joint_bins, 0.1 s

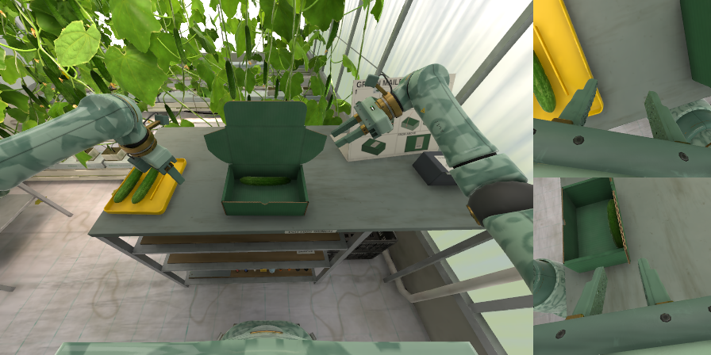R joints 69 36 -36 70 135 -115 -25, 584 -210 198, 1 72 -69, 100 -2 0, 40. L joints 78 57 -69 108 111 -106 50, 499 276 130, 16 -9 -98, -52 -85 -1, 60. Torso joints 319. Base. Head 0 49. Camera 151 0 513, 66 0 -75, 0 -100 0

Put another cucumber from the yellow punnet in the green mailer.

128 128 128 128 128 128 128 92 126 135 129 124 126 132 130 140 128 128 128 128 128 128
